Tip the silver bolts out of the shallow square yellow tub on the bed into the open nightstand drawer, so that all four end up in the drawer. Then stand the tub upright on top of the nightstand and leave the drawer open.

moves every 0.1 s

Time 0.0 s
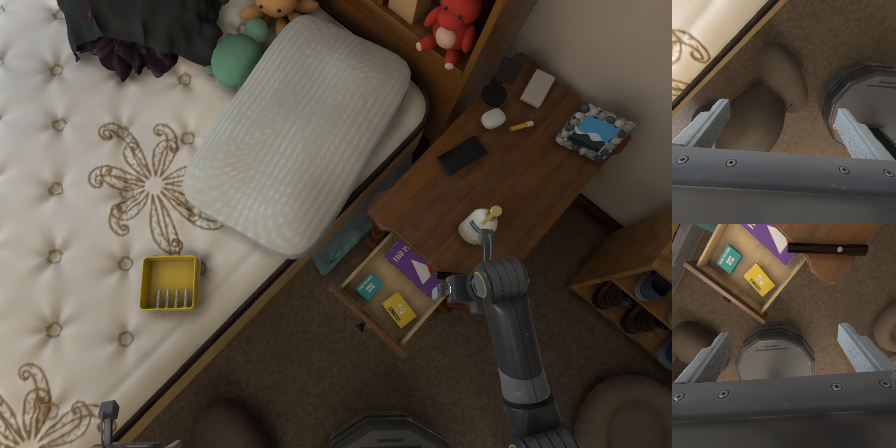C574 R565732278500600500600500502110e582694209 L407733207500600500600500501110e401662136

R501500499500500500495 L501500499500500500492
R505496501502498501500 L501495507503500500500
R510489505504494503487 L502488519509500501480
R516482508506491505500 L503481529514500501500
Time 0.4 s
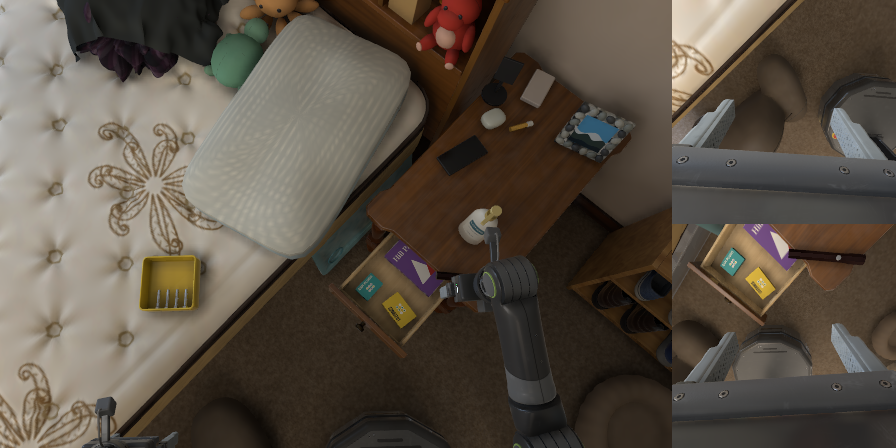C574 R567729279497600504600503508097e584695209 L407730213499600509600501501093e400660137

R520476510508489506492 L504475536516500501478
R522473510509487506500 L503472540518500501500
R522472509509486506492 L503471541519499501488
R522471509509487507500 L503470540520499501500
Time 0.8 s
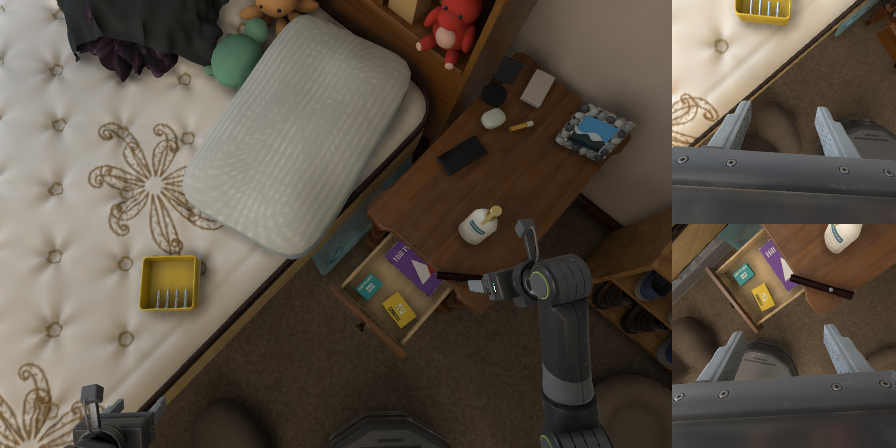C574 R577716284486598516596509528081e595695211 L408717230498594535600501503066e398653140

R522470508510487507491 L502469540520500501488
R522469507510487506500 L502468539520500501500
R522469507510487506492 L502468537519500501496
R522467507510487506500 L502468536519501501500
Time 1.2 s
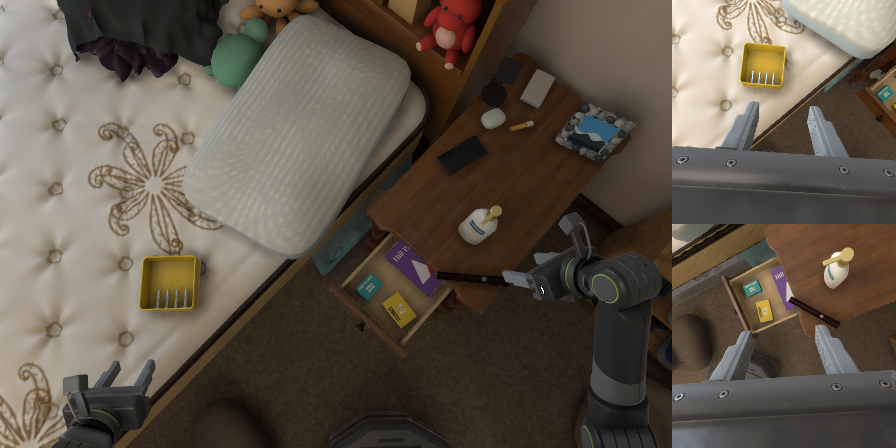C574 R586702287473593526587512548064e610692213 L409703248497580561600502503050e396650143

R522466505510487506491 L501467536520501500500
R522466504510487506500 L501467535520500500500
R522466504510487507495 L501468532519500500500
R522465504511488507500 L501471528517500500500
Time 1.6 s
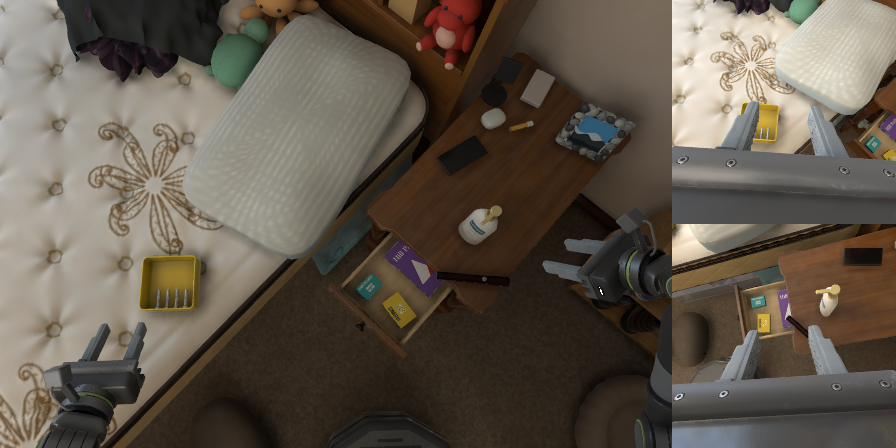C574 R595687290458585533574511566050e628685214 L409689263498559581600501502050e397652147

R522465503511488507500 L501476522514500500500
R522464502511488507500 L500485514509500500500
R522463502511488508500 L500494505504500500500
R521463501510489508500
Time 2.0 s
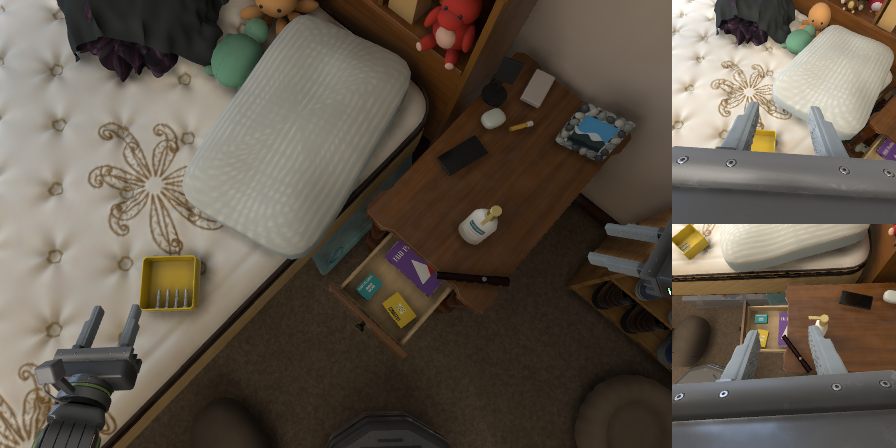C574 R605670291443573537560506580050e644675213 L409683269498550587600500502050e398655149

R521464501510490508500
R518469500510491507500
R515475500508493506500
R509483499505496505500
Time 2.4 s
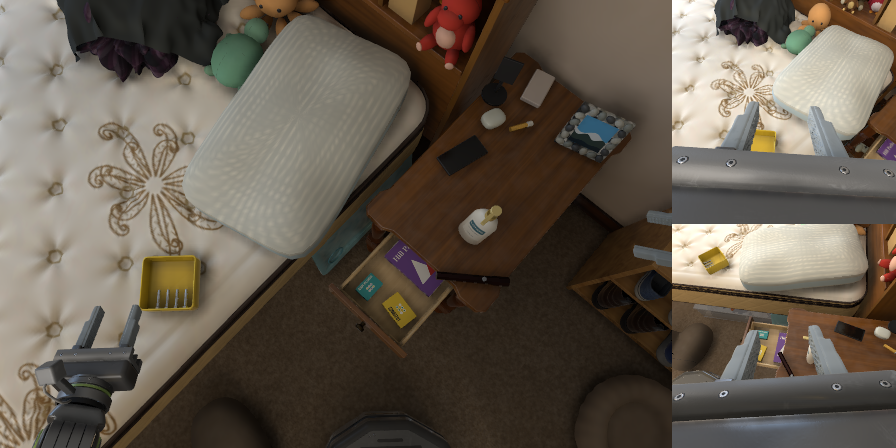C574 R612657292432562538550500587050e653666211 L409683268498550587600500502050e398655149

R504493499502498502500
hold
hold
hold
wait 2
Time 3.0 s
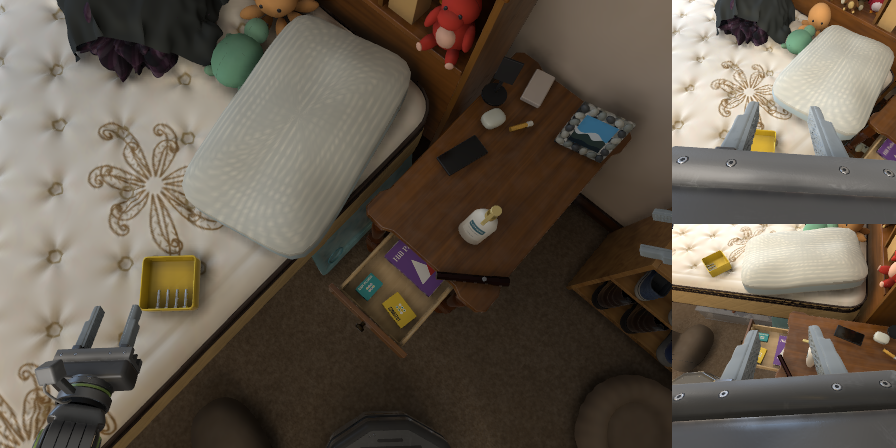C574 R613656292431562538549500587050e654665211 L409683268498550587600500502050e398655149

R500502498 L501501498
R500502497
L501500498
R501500499
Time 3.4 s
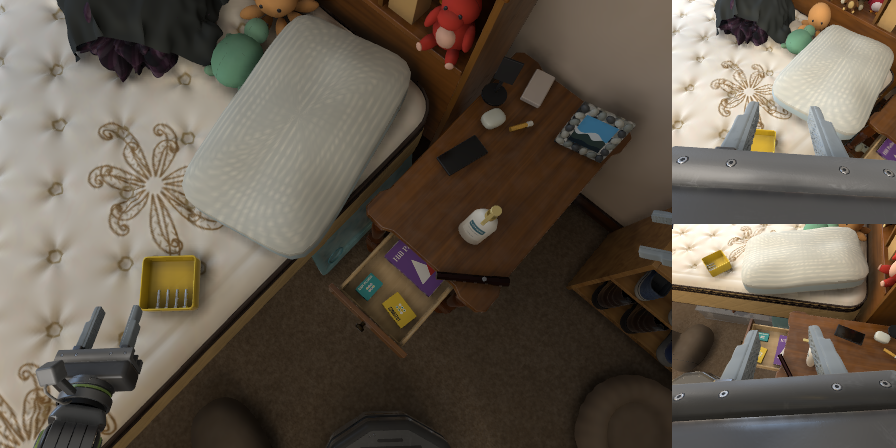C574 R613657291431562538549500587050e655665210 L409683268498550587600500502050e398655149

hold
L500501499
R500503499 L500503499
R500506498e500506500 L500506499e500507501
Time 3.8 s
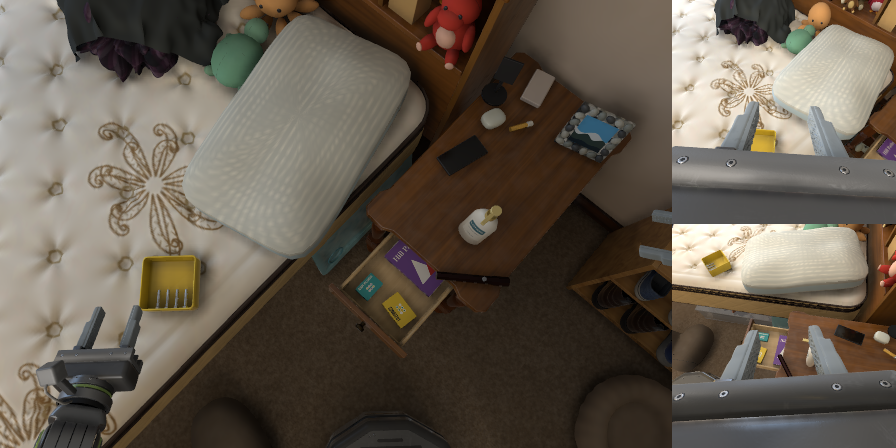C574 R613657291431562538549500587050e655665211 L409684268498550587600500502050e398655149

R500510498e500511501 L500509499e500510501
R501514499e500514501 L500513499e500513501
R501516499e499516501 L501516499e500517500
R500520499e499520501 L501520498e501521500
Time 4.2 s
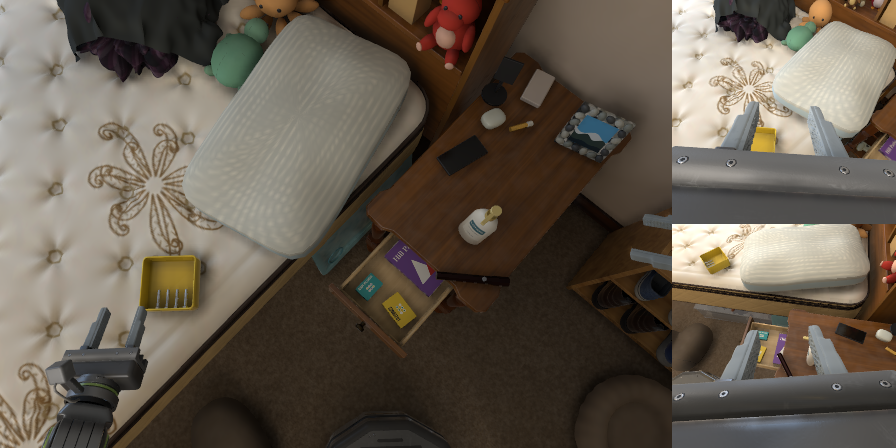C574 R613663291431562538549500587050e655671210 L409689268498550587600500502050e398661149

R500523499e499522500 L500523498e501525500
R500527499e499524499 L500527499e503528500
R500525499e499523499 L500525499e502527501
R500521499e500521500 L500521499e501522501
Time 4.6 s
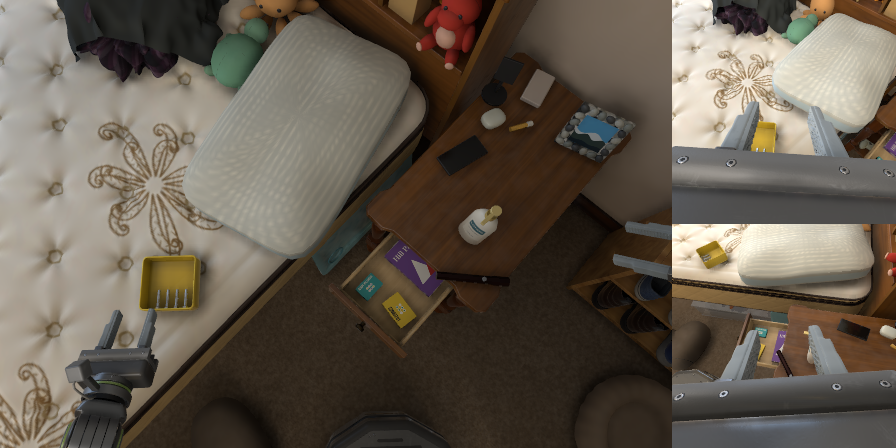C574 R613674291431562538549500587050e654681210 L409700268498550587600500502050e398672148

R501520499e500520501 L500519499e500520501
R501520499e500520501 L500520499e500521501
R500521499e500520501 L501521499e500522501
R500521499e500521500 L501521499e501522500
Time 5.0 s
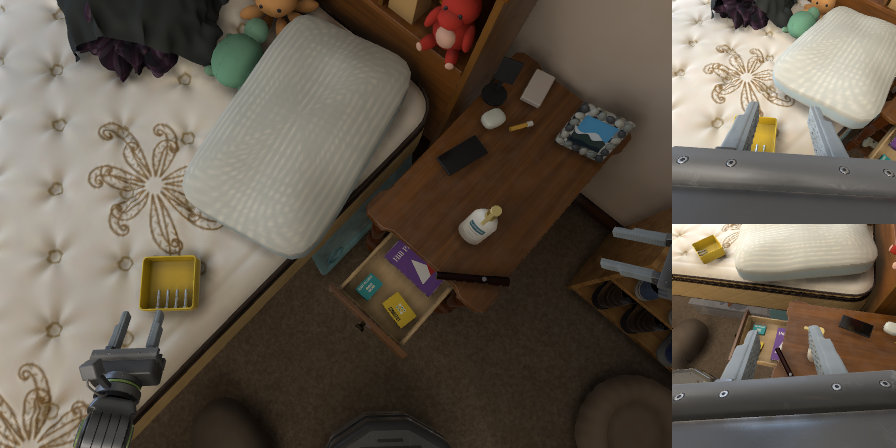C574 R613683291431562538549500587050e654690210 L409709268498550587600500502050e398681149

R500520498e500520500 L500520499e500521500
R501521498e500520500 L500520499e500521500
R501521499e500520500 L500520499e500521500
R500520499e499520501 L501520499e500521500
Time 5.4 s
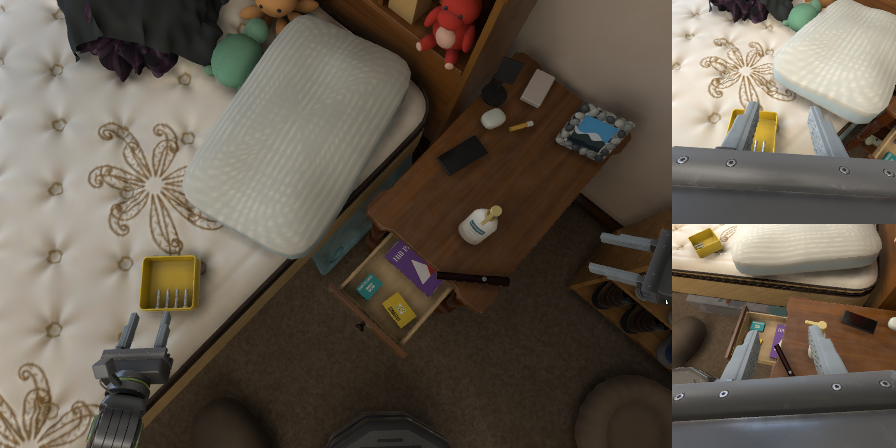C574 R613692291431562538549500587050e655699210 L409718268498550587600500502050e398690149

R500521499e499521501 L500521499e500522500
R500522499e499522500 L500522499e501523500
R500521499e499521500 L500521499e501522500
R500520499e499520501 L500520499e500521500
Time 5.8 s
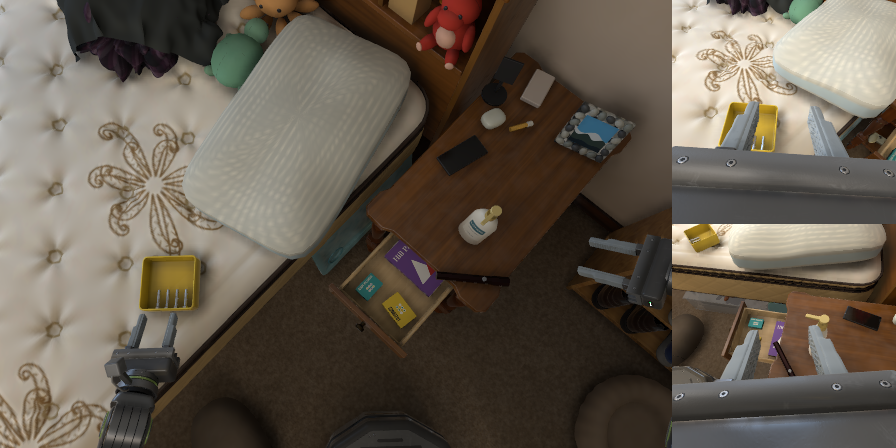C574 R613700291431562538549500587050e654708210 L409726268498550587600500502050e398699149

R501520499e500520501 L500519499e500520500
R501521499e500520500 L501521499e500521500
R500520499e500520501 L501520499e500521500
R500521499e499521501 L500521499e500521500
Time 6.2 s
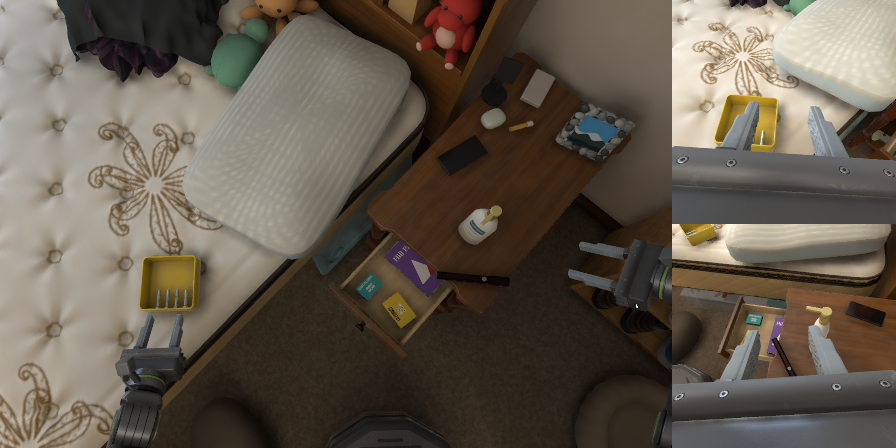C574 R613710291431562538549500587050e655717210 L409736268498550587600500502050e398708149

R500521499e499521501 L500521499e500522500
R500521499e500521500 L500521499e500522500
R500521499e500520500 L501521499e500521500
R501521499e500520500 L500520499e500521500
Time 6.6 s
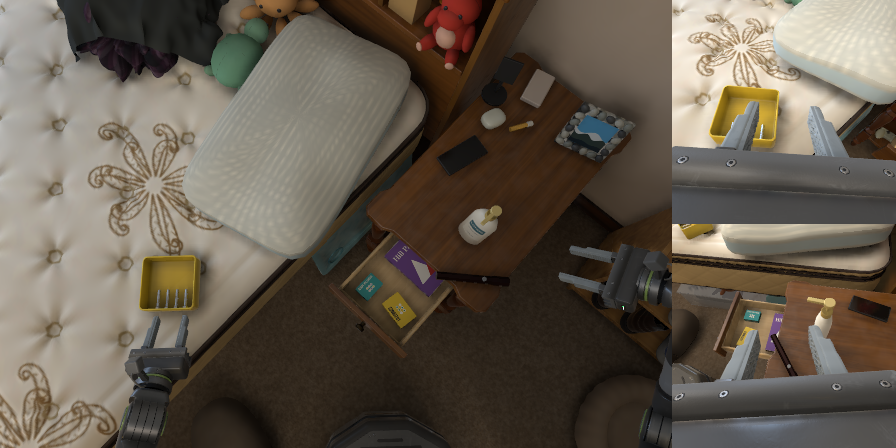C574 R613719291431562538549500587050e654726210 L409746268498550587600500502050e398717149

R501521499e500520500 L500521499e500521500
R500521499e500521500 L500521499e500522500
R500520499e499520501 L501520499e500521500
R500520499e499520501 L500520499e500520500
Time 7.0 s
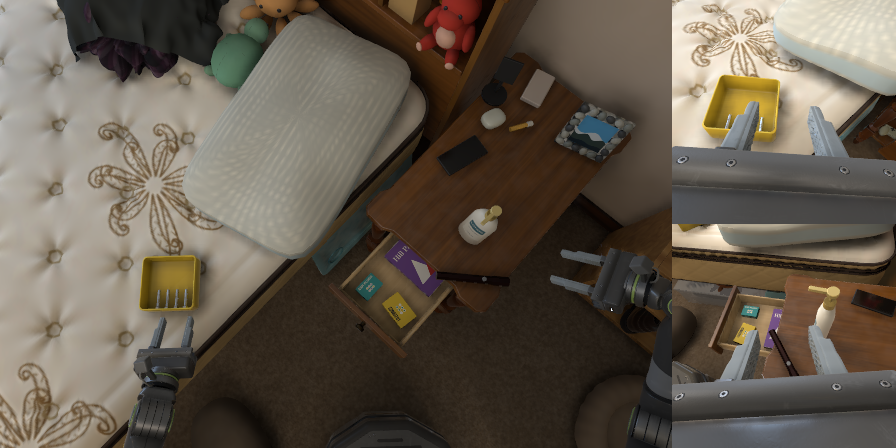C574 R613727291431562538549500587050e654735210 L409754268498550587600500502050e398726149

R501520499e500520501 L500520499e500521500
R500520499e500520501 L500520499e500521500
R500518499e500519501 L501518499e500519501
R500515499e500517502 L501515499e499515501
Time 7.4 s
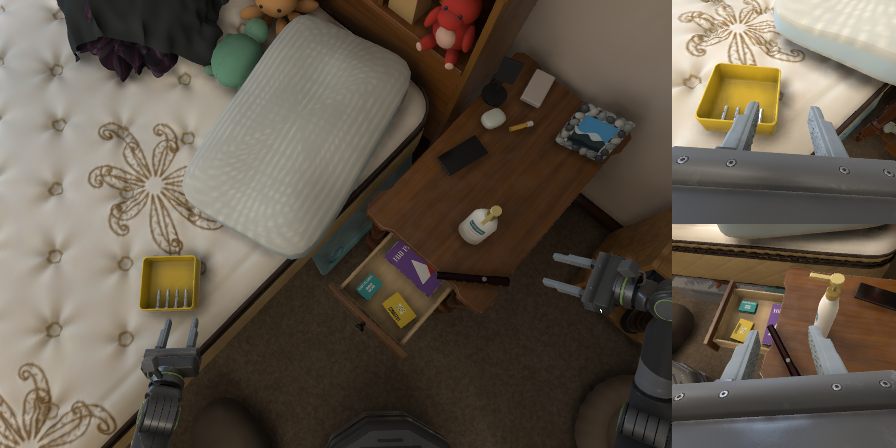C574 R613737291431562538549500587050e655744210 L409763268498550587600500502050e398735149

R501511499e500513502 L500511499e499511501
R500508499e500508501 L500507499
R500504499
L500502499
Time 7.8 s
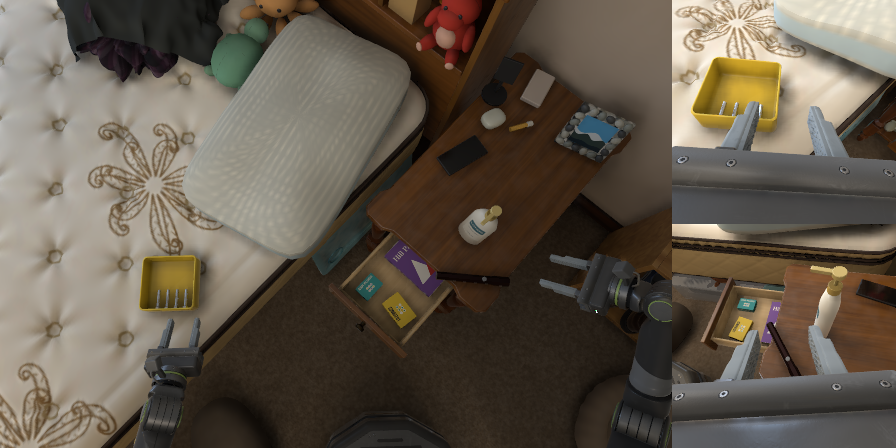C574 R613740291431562538549500587050e655748211 L409766268498550587600500502050e398737149

hold
hold
hold
L498510510500500500497
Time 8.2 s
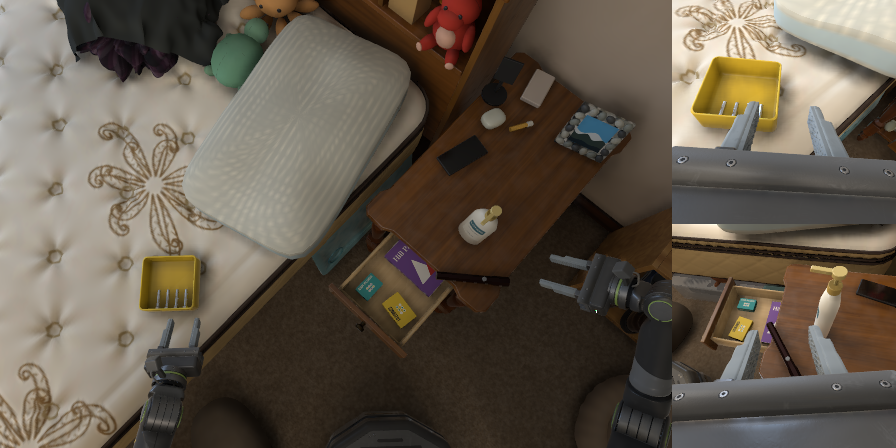C574 R613740291431562538549500587050e655748211 L409767269498550587600501502050e398738149

L496519523
L496527531
L497530534500499500493
L498529532
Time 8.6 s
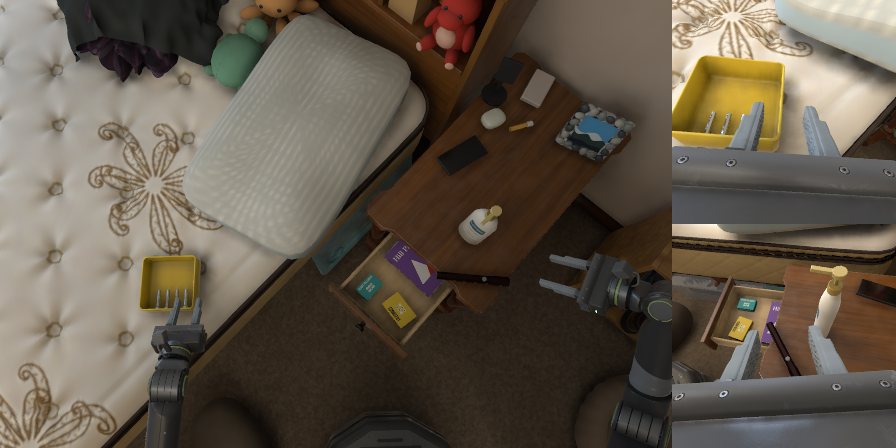C574 R613740291431562538549500587050e655748211 L407777281498550586600500502040e407758161

L498526528
L499522522
L499518517501500500496
L499514513
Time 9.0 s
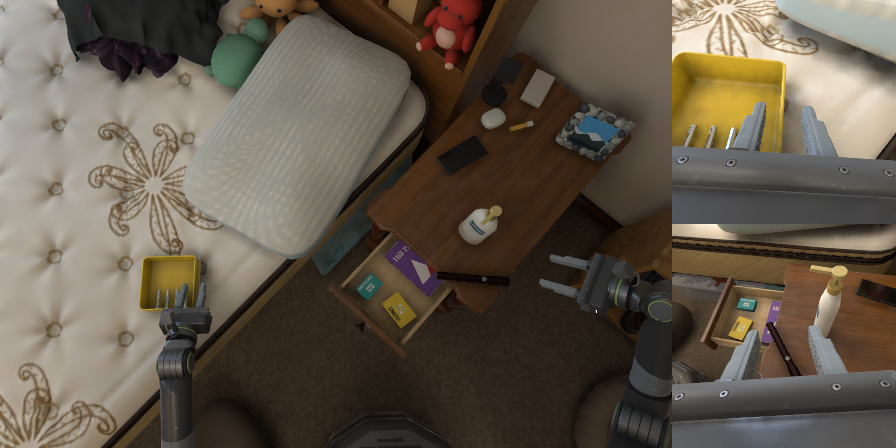C574 R613740291431562538549500587050e655748210 L407788292498550587600500502036e416767172

L499511510
L500507505
hold
hold
L500500499500500500464
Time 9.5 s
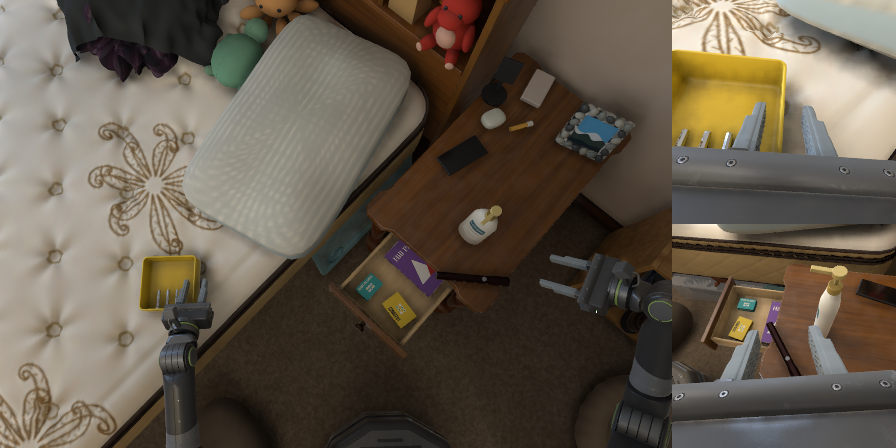C574 R613740291431562538549500587050e655748210 L407790294498550587600500503036e419768175

hold
hold
hold
hold
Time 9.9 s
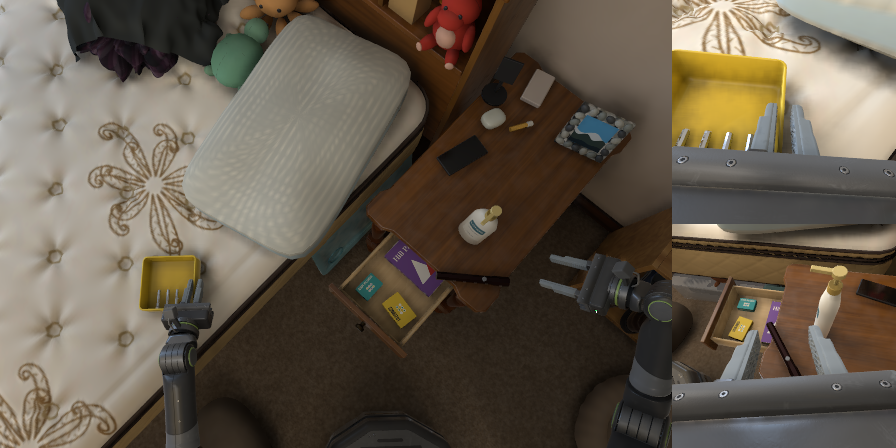C574 R613740291431562538549500587050e655748210 L407790294498550587600500502007e419768175

hold
hold
hold
L500500500
L500495500
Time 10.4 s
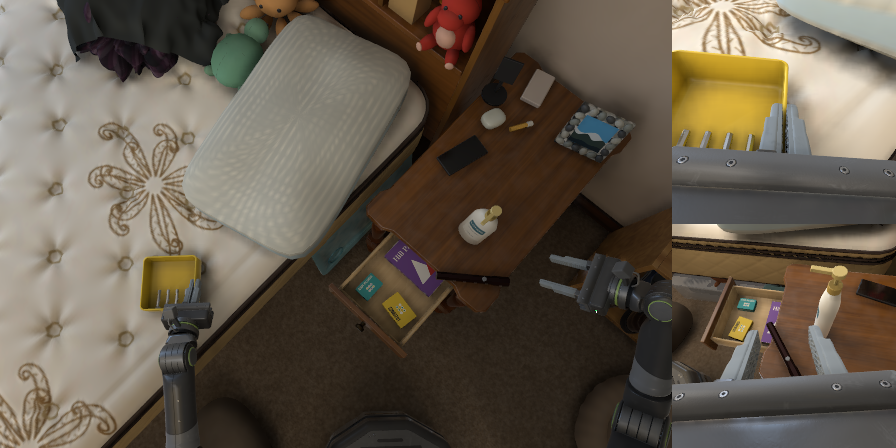C574 R613740291431562538549500587050e655748210 L407790295498550587600500503003e419768175

L500488499
L500481499
L500479499
L500480499
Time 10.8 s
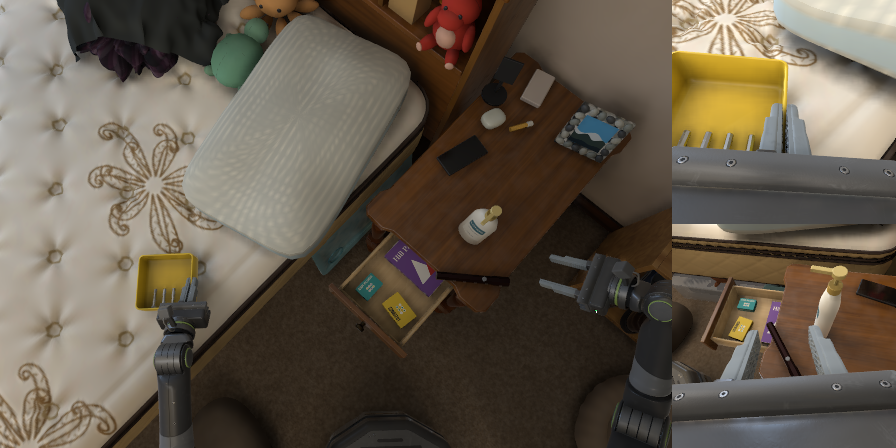C574 R613740291431562538549500587050e655748210 L407783294498550587600499503003e416765175

L500485499
L500492500
hold
L500500499
hold
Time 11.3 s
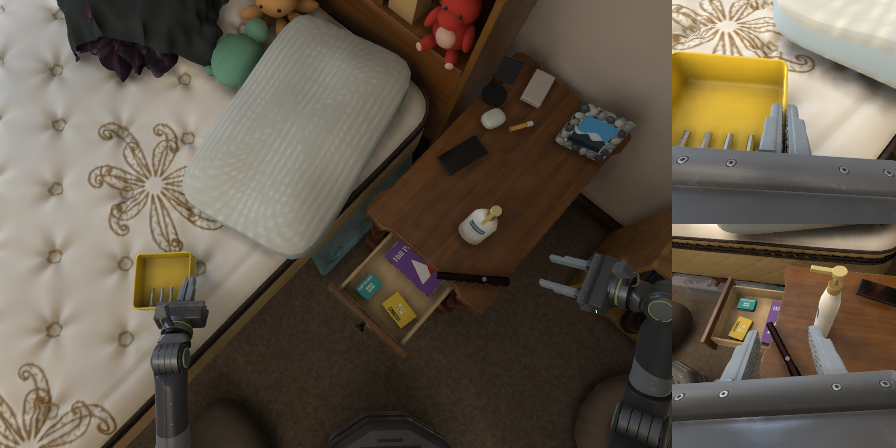C574 R613740291431562538549500587050e655748210 L407779295498550587600499502003e415763175

L501498499
L507487497500501501500
L516476494500502501500
L529473489500504500500
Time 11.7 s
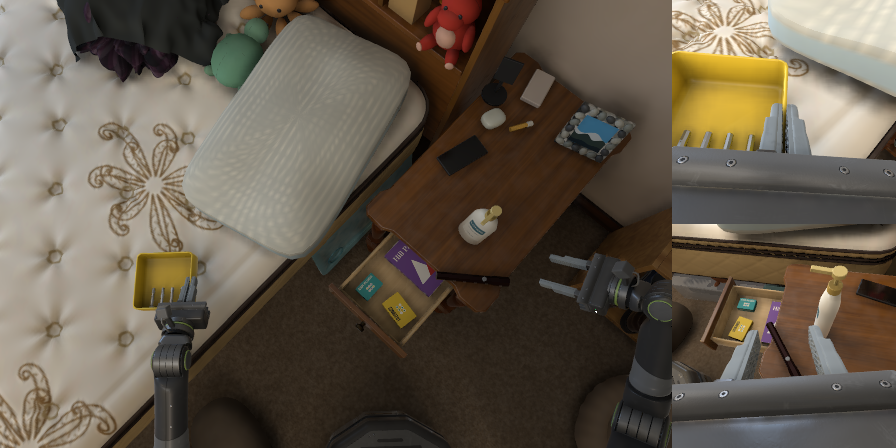C574 R613740291431562538549500587050e655748210 L410773293499550587600500501003e413761174

L540476485500506500500
L547484482500508500500
L551491480500509500500
L553497480500509500500
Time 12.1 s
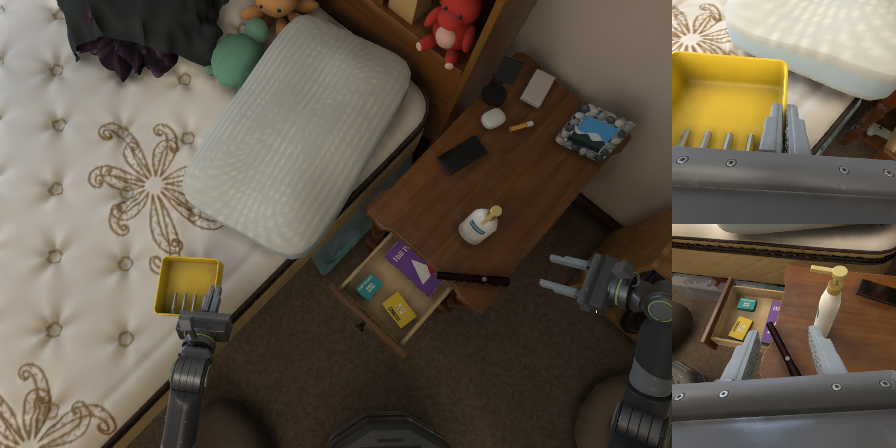C574 R613740291431562538549500587050e655748210 L430765286508550586600500491003e413762171

L553500480500509500500
L553502480500510500500
L553504479500510500500
L553506479500510500500
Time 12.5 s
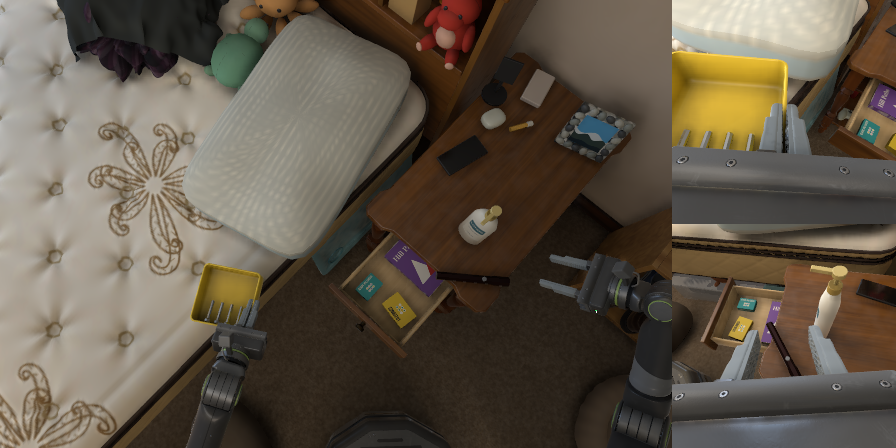C574 R613740291431562538549500587050e655748210 L453766277520550584597500477003e420771169

L553507479500510500500
L552507480500510501500
L552508480500511500500
L553508482499511498500
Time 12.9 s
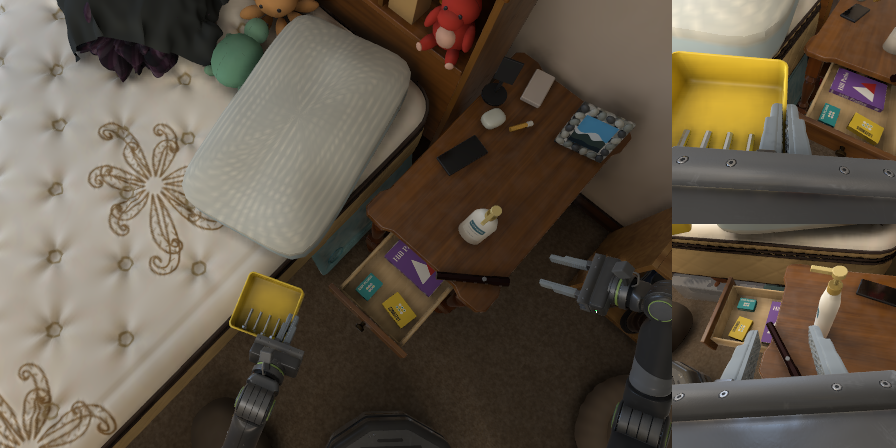C574 R613740291431562538549500587050e655748211 L476769268532550581593500463003e436785170

L554508484498510497500
L556507488496510493500
L555507492495509490500
L551506497493508487500
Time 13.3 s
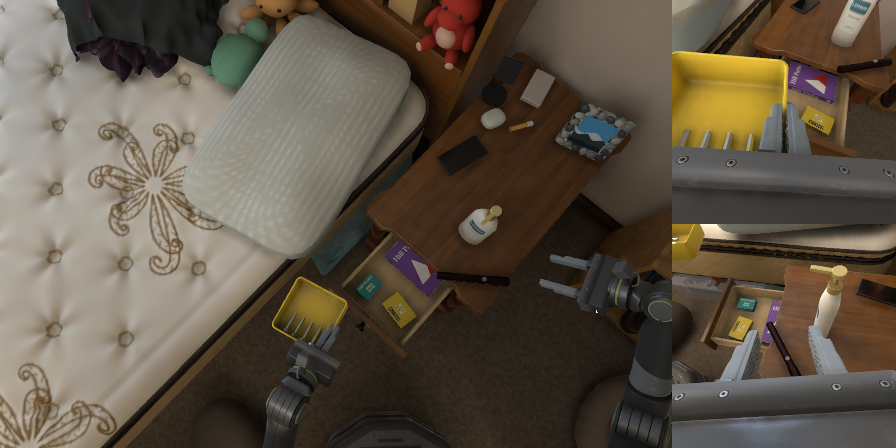C574 R613740291431562538549500587050e655748211 L500772263548550572586489450003e463795172

L546505501492506485500
L540504504492505484500
L535502505492504484500
L531501506491503484500
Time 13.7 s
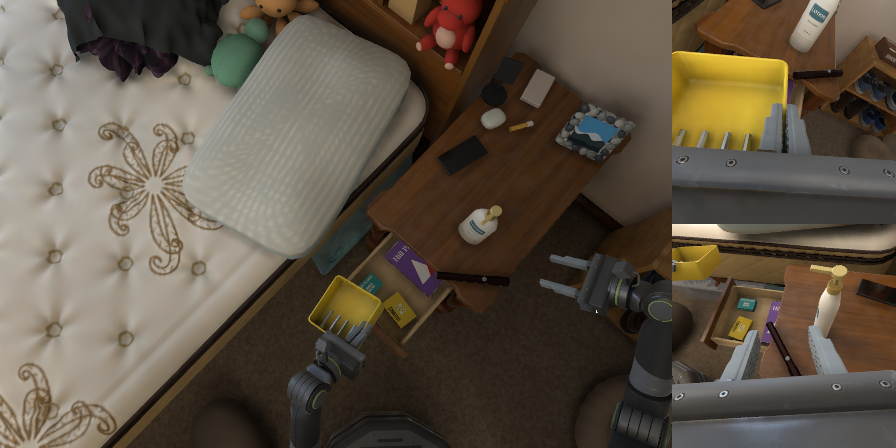C574 R613740291431562538549500587050e655748211 L519774265565544562576462447003e479796175

L529501507490502485500
L526501508490502485500
L524500508490502485500
L523500508489502485500
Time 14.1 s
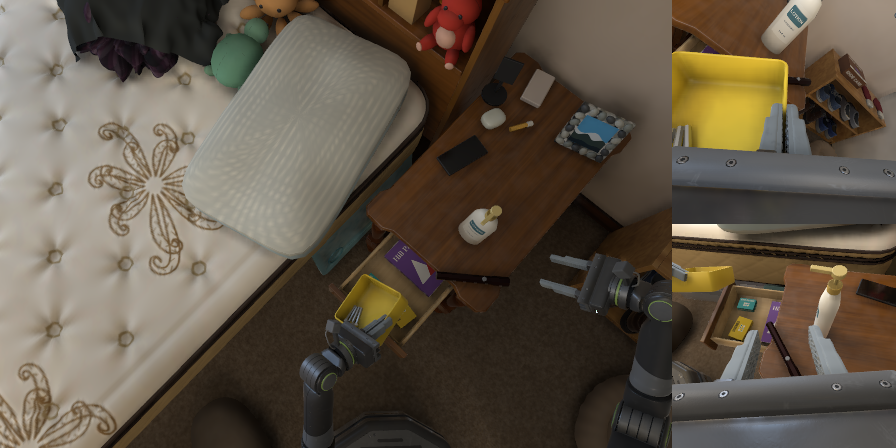C574 R613740291431562538549500587050e655748210 L531774269577537553562438453003e486795179

L521500508489502486500
L519500508489502486500
L518501508489503486500
L517502509489503486500
